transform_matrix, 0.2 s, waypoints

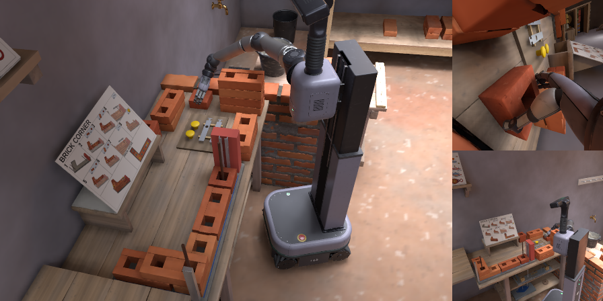R 483 -473 42, 36 -14 -92, 35 94 -1, 81, tips 16 -10 102, 18 100 96, 3 99 100, -10 99 97. Base. Camera 489 1194 1344, -5 -69 -72, -99 14 -7
matrix: -0.862 0.354 0.364 0.483 0.324 0.935 -0.143 -0.473 -0.391 -0.006 -0.920 0.042; gripper: 0.081; thumb: 0.016 -0.010 0.102; index: 0.018 0.100 0.096; middle: 0.003 0.099 0.100; ring: -0.010 0.099 0.097
base: 0.000 0.000 0.000

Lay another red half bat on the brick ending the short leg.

matrix: -0.862 0.352 0.363 0.483 0.323 0.936 -0.140 -0.472 -0.389 -0.003 -0.921 0.061; thumb: 0.012 0.015 0.105; index: 0.017 0.089 0.101; middle: 0.003 0.086 0.102; ring: -0.010 0.093 0.099
